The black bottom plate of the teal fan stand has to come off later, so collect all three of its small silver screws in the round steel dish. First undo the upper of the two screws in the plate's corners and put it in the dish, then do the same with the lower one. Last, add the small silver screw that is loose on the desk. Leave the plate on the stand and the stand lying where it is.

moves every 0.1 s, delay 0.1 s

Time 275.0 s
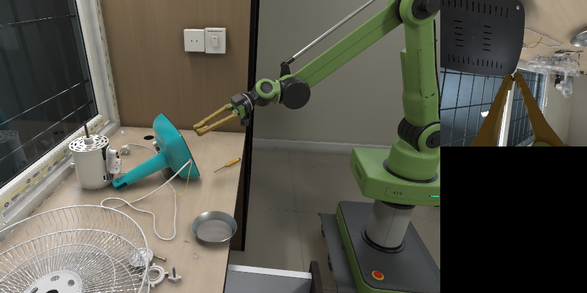C527 R483603474417536457554531422003e656511524

R522498459499495482500
R520500458500496482500
R517504458501497482500
R515507459502499482500
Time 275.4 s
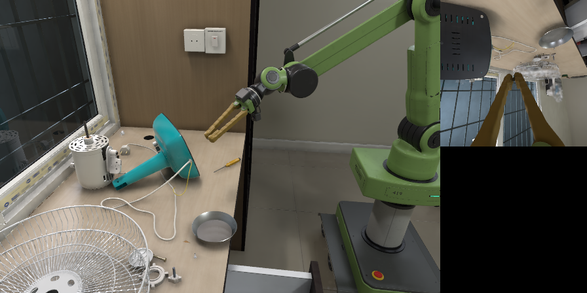C527 R493602457431555452565516425003e662509521

R512510460503501482500
R510512460505502482500
R506516461506504483500
R503519462507505484500
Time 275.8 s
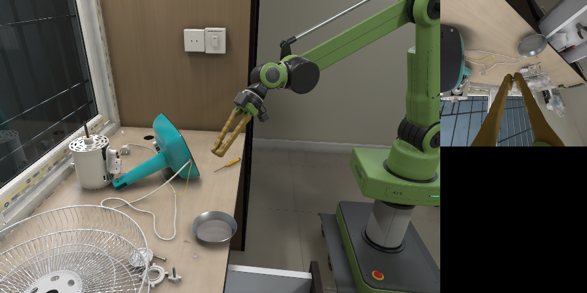C527 R498606439448573456566502425003e657511515

R501522463508507485500
R498525464508508486500
R496526465509509488500
R495524469508508490500
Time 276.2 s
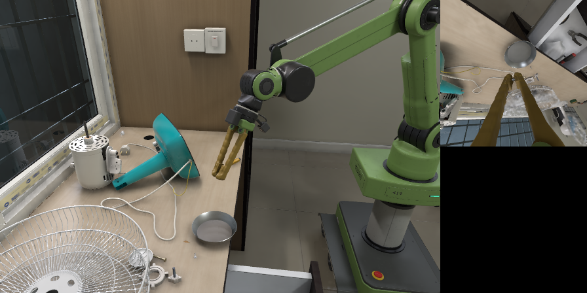C527 R498616423462587470558497419003e646518504

R496519477506506493500
R497512486504504495500
R499505494
R500501499501501499500
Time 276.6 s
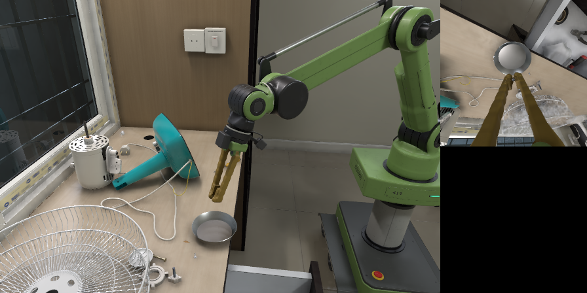C527 R496624413470594482550499413003e635527494

hold
hold
hold
hold
hold
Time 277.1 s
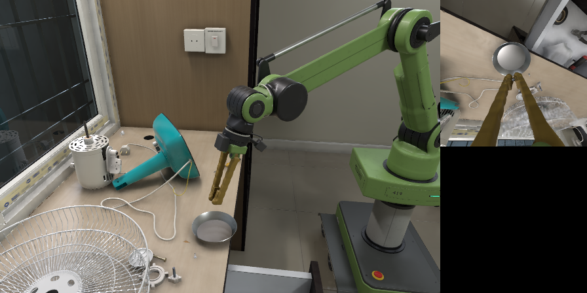C527 R496625412471594483549500413003e635527494

R500499501
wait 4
R499499500
hold
hold
hold
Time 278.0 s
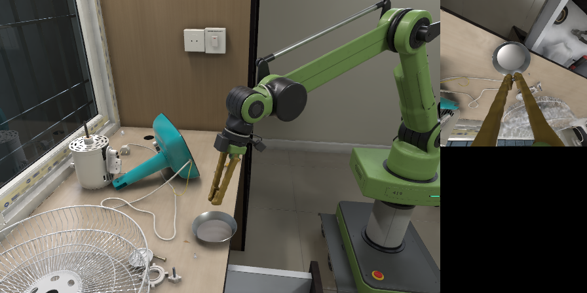C527 R496625412471594483549500413003e635528494

R499510503
R498521505
R496533506
R497536506
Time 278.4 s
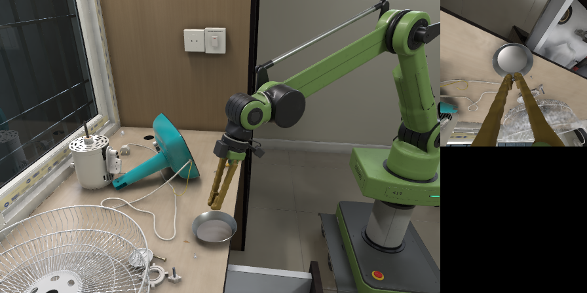C527 R495631413470594483549500413003e634529493

R497534505
R499527503500500500500
R500520502
R500513501
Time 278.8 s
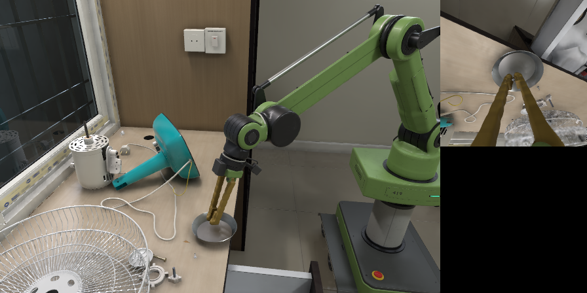C527 R494644414470594483549500413003e630532492

R500506501
hold
hold
hold
hold
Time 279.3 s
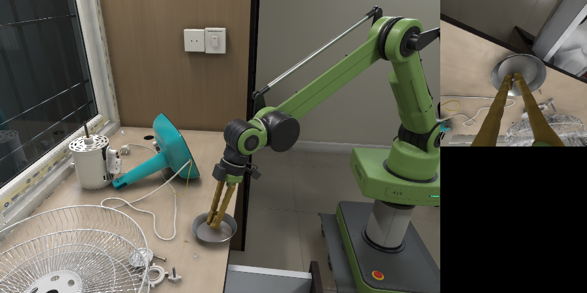C527 R494647414470594483549500413003e628533491

hold
R500500500
hold
R500501501
hold
R500500501
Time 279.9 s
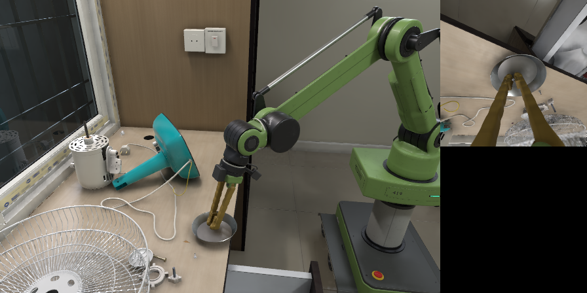C527 R494648414470594483549500413003e628533491

R500500501
R500501501
hold
R500500501
